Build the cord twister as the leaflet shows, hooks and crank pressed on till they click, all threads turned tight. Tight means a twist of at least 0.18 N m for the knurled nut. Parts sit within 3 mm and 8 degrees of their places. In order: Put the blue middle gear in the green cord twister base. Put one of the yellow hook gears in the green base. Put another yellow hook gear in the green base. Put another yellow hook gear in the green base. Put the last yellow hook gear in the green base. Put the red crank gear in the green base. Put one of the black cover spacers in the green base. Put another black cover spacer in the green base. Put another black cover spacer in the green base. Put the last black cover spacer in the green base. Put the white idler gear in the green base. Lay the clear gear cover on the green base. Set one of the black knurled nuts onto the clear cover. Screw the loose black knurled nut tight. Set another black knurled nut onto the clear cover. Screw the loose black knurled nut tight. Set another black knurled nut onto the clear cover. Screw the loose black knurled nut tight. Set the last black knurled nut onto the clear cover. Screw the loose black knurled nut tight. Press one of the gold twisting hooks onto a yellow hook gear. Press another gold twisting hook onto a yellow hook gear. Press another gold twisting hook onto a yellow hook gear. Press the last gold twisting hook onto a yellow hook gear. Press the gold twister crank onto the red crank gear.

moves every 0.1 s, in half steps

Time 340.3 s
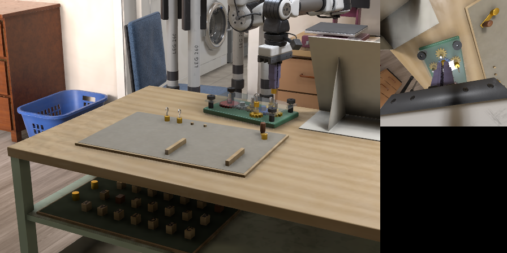C518 R564620705500600501436501424003e619564774

R515542505500486500500
R502522501
R500508500
hold
hold
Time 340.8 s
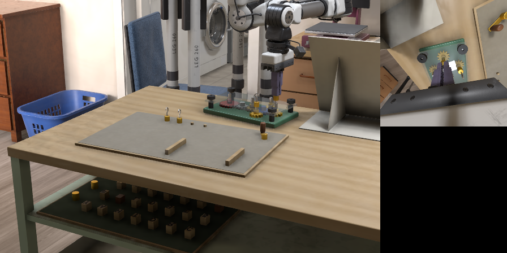C518 R564624705500600500438500421003e621567775

R500506500
R500512500
R502516501
R502514501
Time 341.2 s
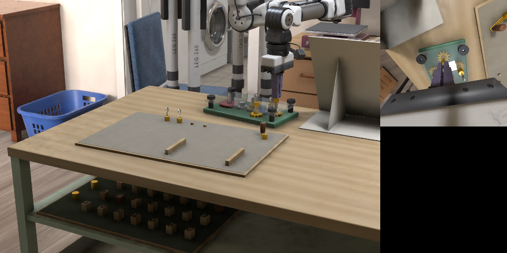C518 R564626705500600500438500422003e621568775

R500516500
R500518500
R500520500
R500518500
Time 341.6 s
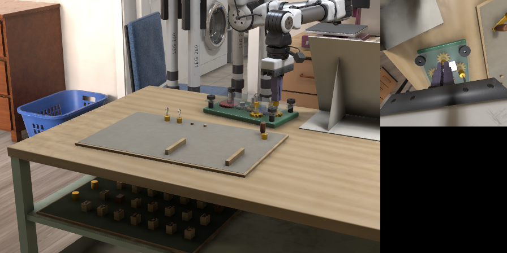C518 R564628705500600500438500422003e622569775

R500524500
R500528500
R500528500
hold
hold
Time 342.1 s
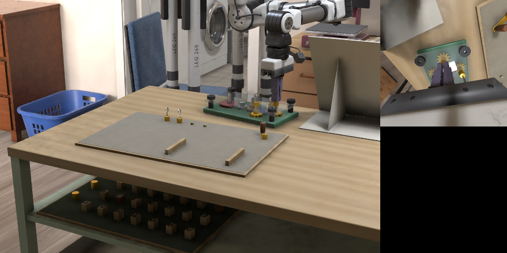C518 R564628705500600499438500422003e622570775

R500510500e498496499
R500496500e497486501
R500492500e499490502
hold
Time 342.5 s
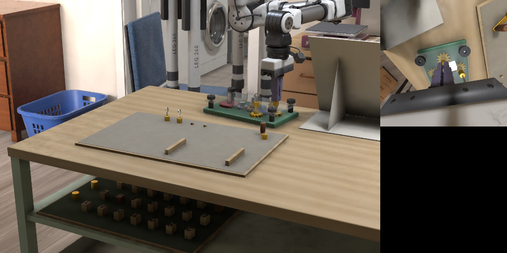C518 R564628705500600500438501422003e621568775

hold
R500494500500500500513
hold
hold
hold
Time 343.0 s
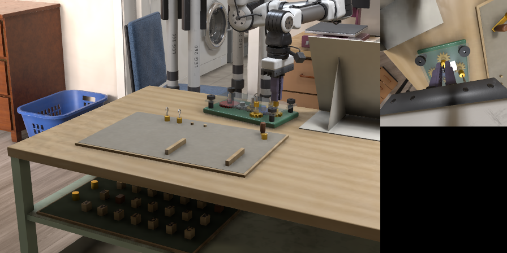C518 R564627705500600500438500422016e621568775

hold
hold
R500500500
R500488500
R498470499
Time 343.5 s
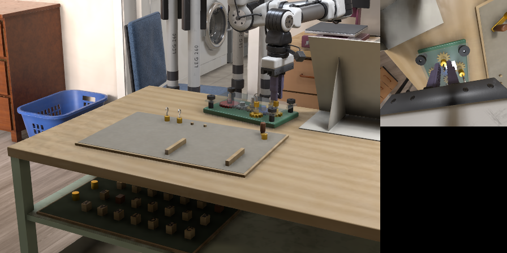C518 R564626705500600500438501422016e621568775

R492444498500504500500
R477428498500512500500
R434444491500532500500e461472464
R390476486500552500500e442488440
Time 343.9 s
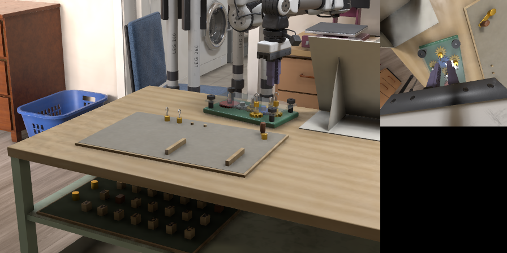C518 R559615705500600500431500428016e618563772

R364498483500568500500e425504423
R361502482500574500500e418508424
R363500482500578500500e408508427
R363500482500580500500e400512429
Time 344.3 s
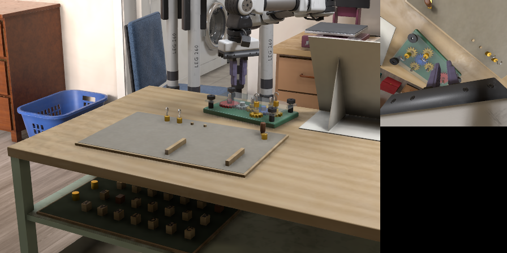C518 R532614701501600500405501469016e601564757

R362502484500580500500e397514437
R363500482499578502500e393508446
R363500482499574502500e384510450
R371506484499568502500e390510462
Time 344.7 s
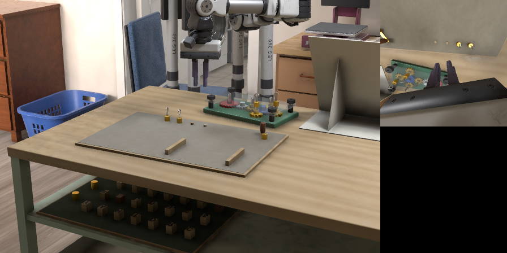C518 R505614697500600501403500523016e580566746

R410540489498550499500
R456570495498530499500
R490570498
R498548499499504502500
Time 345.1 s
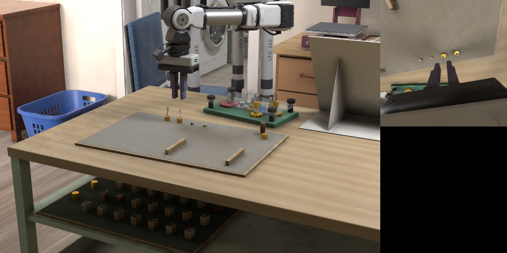C518 R493624696501600501411500546016e569572742

R500522500
hold
hold
hold
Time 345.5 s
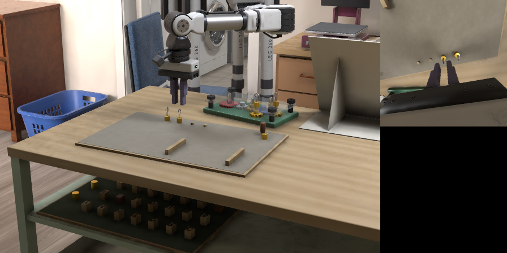C518 R492627696500600500412500547016e570574742

R503510499
R503520499
R502538501
R500546500e504516500
